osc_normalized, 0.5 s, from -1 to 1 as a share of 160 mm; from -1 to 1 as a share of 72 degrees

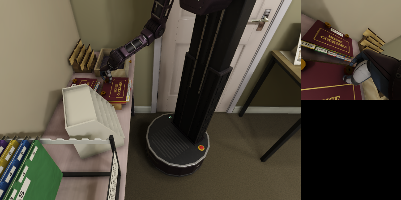R 401 -292 815, 0 1 -100, 39 -92 0, 18, tips 13 18 104, 13 61 105, 5 36 62, -8 34 55, -18 33 49. Base. Camera 687 509 1466, -43 -56 -70, -81 58 3

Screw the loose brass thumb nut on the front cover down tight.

[0.006, -0.002, 0.001, -0.002, -0.001, 0.614, 0.54, 0.000, 0.000, 0.000, 0.000, 0.000, 0.000, 0.000, 0.000, 0.000, 0.000, 0.000, 0.000, -0.002, 0.000, 0.007, 0.000, 0.000, 0.000]
